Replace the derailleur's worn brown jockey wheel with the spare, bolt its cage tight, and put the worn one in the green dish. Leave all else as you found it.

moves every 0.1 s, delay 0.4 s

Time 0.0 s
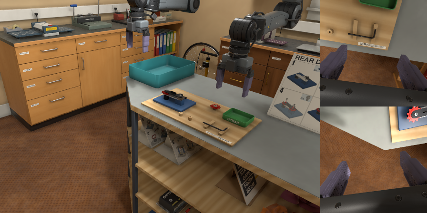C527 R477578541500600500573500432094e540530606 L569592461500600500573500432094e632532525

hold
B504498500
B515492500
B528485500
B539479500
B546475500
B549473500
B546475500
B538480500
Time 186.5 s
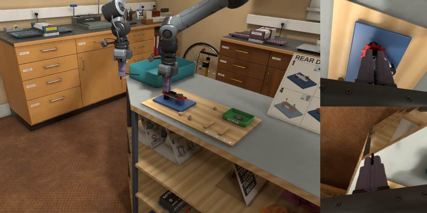C527 R460609535500600500517500599004e462508602 L513622525500600500567500574008e568510499

hold
hold
hold
hold
hold
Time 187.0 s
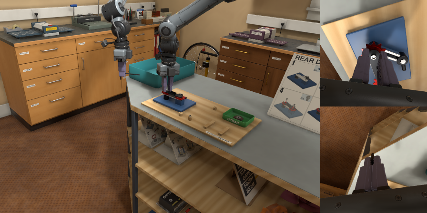C527 R460609535500600500517500599004e462508602 L513622525500600500593500536018e565505499

L500497500
L500492499500498500500
L501488497500490500500
L503487494500481500500
L507492488500470500500
L511497482500462500500
L512499480500459500500
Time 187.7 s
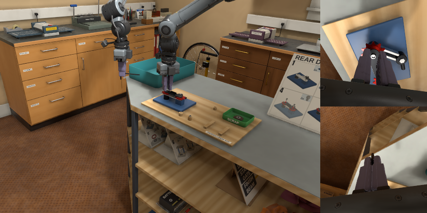C527 R460609535500600500517500599004e462508602 L513619525500600500592500539015e565504497

L512500479500458500500
L512501479500457500500
L512500478500457499500
L512500479500457500500
L512500479500457500500
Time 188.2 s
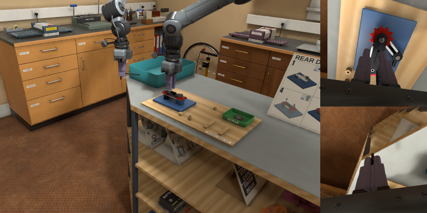C527 R460609535500600500517500599004e462508602 L518616516500600500550500587015e576508489

L513501479500458500500
L512501479500458500500
L512500479500457500500
L512500479500457500500
L512500479500458500500
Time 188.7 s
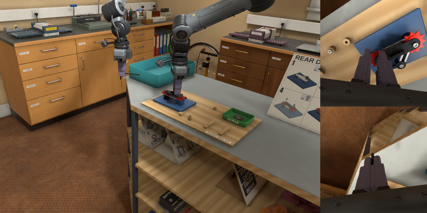C527 R460609535500600500517500599004e462508602 L524616506500600500477500597015e586512485

L511500479500458500500
L511501479500457499500
L512502480500457499500
L510503482500458500500
L509507485500458500500
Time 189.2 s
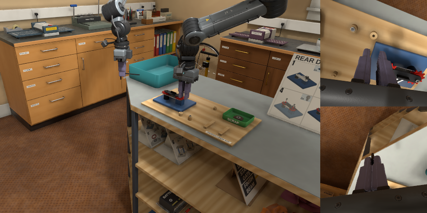C527 R460609535500600500517500599004e462508602 L531616494500600500413500550015e597516483

L505513490500459500500
L502516495499461500500
L501515499499470500500
L501511500500480500500
L501506499500489500500
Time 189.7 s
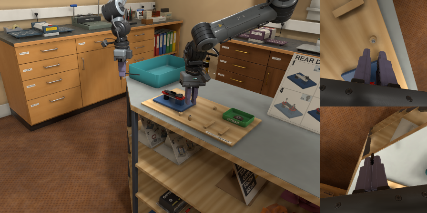C527 R460609535500600500517500599004e462508602 L536618483500600501405500470015e605520484

L499501500
hold
hold
L500511500
L499521500
